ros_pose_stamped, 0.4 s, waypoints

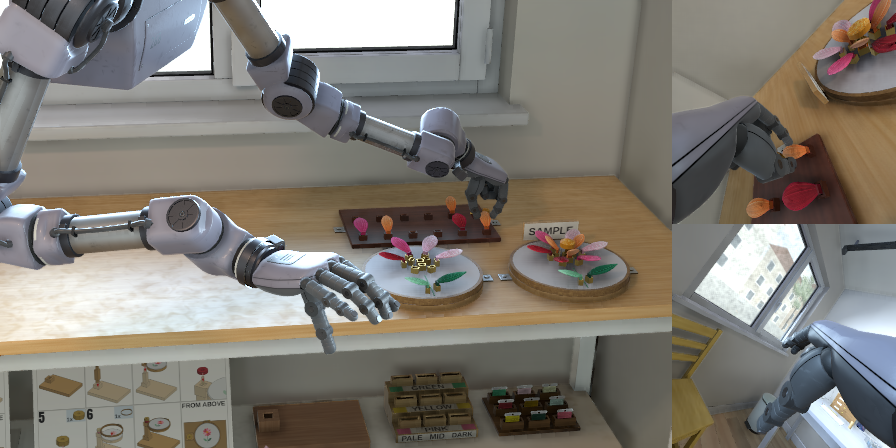R 406 -236 252, 67 -20 -71, 67 -25 70, 96, tips 15 -12 123, 26 105 124, 5 106 125, -16 106 122, -40 102 103. L 468 644 50, -4 19 -98, -85 -53 -7, 7, tips 14 -30 124, 22 -61 126, 5 -44 68, -11 -40 60, -27 -37 55. Base. Camera 669 -1424 930, -22 89 -41, 97 25 2
right_pose: {position: {x: 0.4060, y: -0.2356, z: 0.2521}, orientation: {x: 0.754, y: 0.536, z: 0.232, w: 0.299}}
right_gripper: {position: 0.0960}
right_thumb: {thumb_x: 0.0150, thumb_y: -0.0120, thumb_z: 0.1231}
right_index: {index_x: 0.0259, index_y: 0.1054, index_z: 0.1244}
right_middle: {middle_x: 0.0050, middle_y: 0.1063, middle_z: 0.1253}
right_ring: {ring_x: -0.0161, ring_y: 0.1062, ring_z: 0.1217}
right_little: {little_x: -0.0397, little_y: 0.1020, little_z: 0.1032}
left_pose: {position: {x: 0.4682, y: 0.6437, z: 0.0502}, orientation: {x: -0.872, y: 0.480, z: 0.062, w: 0.075}}
left_gripper: {position: 0.0071}
left_thumb: {thumb_x: 0.0141, thumb_y: -0.0299, thumb_z: 0.1239}
left_index: {index_x: 0.0216, index_y: -0.0605, index_z: 0.1258}
left_middle: {middle_x: 0.0050, middle_y: -0.0435, middle_z: 0.0677}
left_ring: {ring_x: -0.0115, ring_y: -0.0403, ring_z: 0.0597}
left_little: {little_x: -0.0271, little_y: -0.0375, little_z: 0.0549}
base: {forward: 0.0000, left: 0.0000, turn_left: 0.000}

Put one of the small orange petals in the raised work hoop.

right_pose: {position: {x: 0.4058, y: -0.2356, z: 0.2523}, orientation: {x: 0.754, y: 0.536, z: 0.232, w: 0.299}}
left_pose: {position: {x: 0.4635, y: 0.6335, z: 0.0929}, orientation: {x: -0.857, y: 0.505, z: 0.062, w: 0.079}}
left_gripper: {position: 0.0000}
left_thumb: {thumb_x: 0.0158, thumb_y: -0.0422, thumb_z: 0.1204}
left_index: {index_x: 0.0207, index_y: -0.0477, index_z: 0.1214}
left_middle: {middle_x: 0.0050, middle_y: -0.0435, middle_z: 0.0637}
left_ring: {ring_x: -0.0115, ring_y: -0.0414, ring_z: 0.0569}
left_little: {little_x: -0.0271, little_y: -0.0386, little_z: 0.0527}
base: {forward: 0.0000, left: -0.0001, turn_left: 0.000}
